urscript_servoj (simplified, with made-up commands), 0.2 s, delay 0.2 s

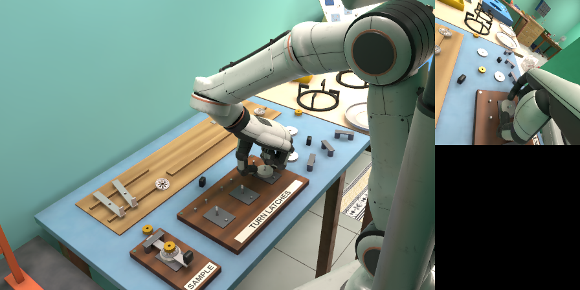R joints -20 7 119 -60 91 105, 475 19 26, 0 0 -100, -12 -99 0, 20, tips 24 38 155, 24 95 157, 9 64 89, -15 61 80, -31 59 72. Torso joints 359. Base. Camera -288 490 736, 75 -34 -57, -44 -90 -4
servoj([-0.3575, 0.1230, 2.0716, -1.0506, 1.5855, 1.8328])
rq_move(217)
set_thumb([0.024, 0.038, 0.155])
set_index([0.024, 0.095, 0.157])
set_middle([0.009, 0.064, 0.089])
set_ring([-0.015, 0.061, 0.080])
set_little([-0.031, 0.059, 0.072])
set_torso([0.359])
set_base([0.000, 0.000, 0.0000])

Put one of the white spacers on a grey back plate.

servoj([-0.3566, 0.1265, 2.0756, -1.0482, 1.5760, 1.8401])
rq_move(246)
set_thumb([0.024, 0.046, 0.152])
set_index([0.025, 0.087, 0.154])
set_little([-0.030, 0.059, 0.072])
set_base([0.000, 0.000, 0.0001])
